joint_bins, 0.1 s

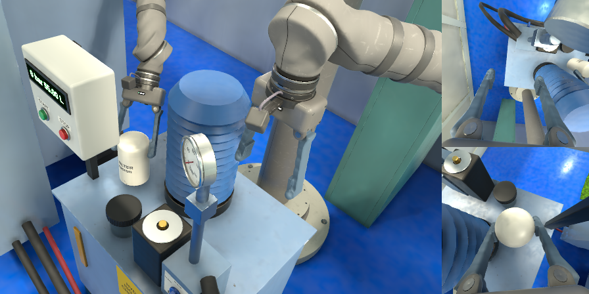R joints 57 27 -102 75 -152 29 -145, 601 -66 132, 47 38 -80, 63 -77 1, 78. L joints 53 44 -51 89 108 -125 83, 566 316 358, 0 0 -100, 8 -100 0, 95. Camera 954 569 791, -54 -52 -66, -76 64 12

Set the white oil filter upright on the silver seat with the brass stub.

134 134 129 141 125 140 130 141 128 128 128 128 128 128 128 195
